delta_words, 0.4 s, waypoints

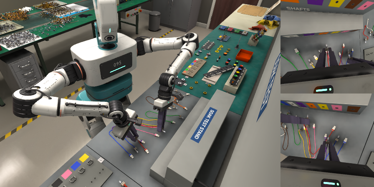R -14 763 561, 29 94 19, -49 31 -81, 14. L 119 761 618, -6 92 -39, -55 -36 -76, 14. Base. Camera 820, 1 65 76, 100 -2 0

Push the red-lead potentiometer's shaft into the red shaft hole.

R left 33 up 7 near 35 tipaway 11 cw 4 tipright 8 close 14 L left 34 down 12 near 58 tipaway 13 tipright 10 close 14 B500500500
